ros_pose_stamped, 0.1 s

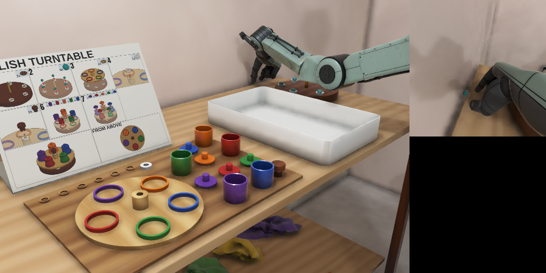R 895 -245 836, 48 -5 -88, -9 -100 1, 13, tips 19 34 149, 21 79 150, 7 53 90, -13 48 79. Base. Camera -123 1044 1245, 67 -64 -38, -69 -72 -1
pose: {position: {x: 0.8948, y: -0.2450, z: 0.8361}, orientation: {x: 0.967, y: -0.042, z: 0.249, w: 0.016}}
gripper: {position: 0.0128}
thumb: {thumb_x: 0.0193, thumb_y: 0.0338, thumb_z: 0.1487}
index: {index_x: 0.0207, index_y: 0.0786, index_z: 0.1500}
middle: {middle_x: 0.0075, middle_y: 0.0527, middle_z: 0.0898}
ring: {ring_x: -0.0134, ring_y: 0.0485, ring_z: 0.0794}
base: {forward: 0.0000, left: 0.0000, turn_left: 0.000}

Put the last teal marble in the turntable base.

pose: {position: {x: 0.9043, y: -0.2503, z: 0.8342}, orientation: {x: 0.962, y: -0.038, z: 0.270, w: 0.014}}
gripper: {position: 0.0122}
thumb: {thumb_x: 0.0192, thumb_y: 0.0338, thumb_z: 0.1486}
index: {index_x: 0.0204, index_y: 0.0785, index_z: 0.1500}
middle: {middle_x: 0.0074, middle_y: 0.0527, middle_z: 0.0899}
ring: {ring_x: -0.0133, ring_y: 0.0485, ring_z: 0.0795}
base: {forward: 0.0002, left: 0.0000, turn_left: 0.000}
